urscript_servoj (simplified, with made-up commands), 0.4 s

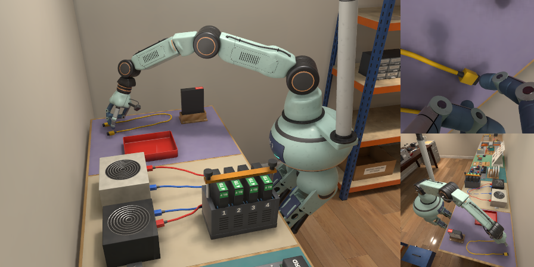R joints 22 57 51 23 48 -52, 691 -228 46, 36 11 -93, 89 27 38, 36, tips 0 29 102, 21 13 147, -21 12 147. Torso joints 239. Base. Camera 602 1166 757, -17 -85 -49, -98 21 -2
servoj([0.3859, 0.9997, 0.8832, 0.4022, 0.8339, -0.8993])
rq_move(190)
set_thumb([0.000, 0.029, 0.102])
set_index([0.021, 0.013, 0.147])
set_middle([-0.021, 0.012, 0.147])
set_torso([0.239])
set_base([0.000, 0.000, 0.0000])

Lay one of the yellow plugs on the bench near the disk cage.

servoj([0.3740, 1.0496, 0.8746, 0.3924, 0.7760, -0.8415])
rq_move(191)
set_thumb([0.000, 0.028, 0.103])
set_middle([-0.022, 0.012, 0.147])
set_base([0.000, 0.000, -0.0004])
